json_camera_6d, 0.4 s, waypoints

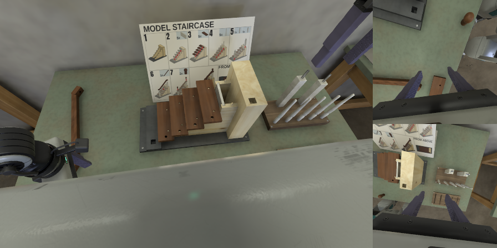R 333 -147 371, 0 47 88, 99 -12 7, 68. L -294 164 508, 1 47 88, 51 76 -41, 84. Base. Head -8 62. Camera 1337, 0 -47 -88
{"right": {"position": [0.333, -0.147, 0.371], "rotation": [-0.134, -0.875, 0.465, 0.991, -0.116, 0.066], "gripper": 0.068}, "left": {"position": [-0.294, 0.164, 0.508], "rotation": [0.863, -0.451, 0.227, 0.505, 0.759, -0.410], "gripper": 0.084}, "base": [0.000, 0.000, 0.000], "head": [-0.137, 1.082]}

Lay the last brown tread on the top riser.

{"right": {"position": [0.333, -0.146, 0.372], "rotation": [-0.134, -0.875, 0.465, 0.991, -0.117, 0.064], "gripper": 0.068}, "left": {"position": [-0.413, 0.232, 0.524], "rotation": [0.986, -0.149, 0.079, 0.168, 0.872, -0.460], "gripper": 0.084}, "base": [0.000, 0.000, 0.000], "head": [-0.137, 1.080]}
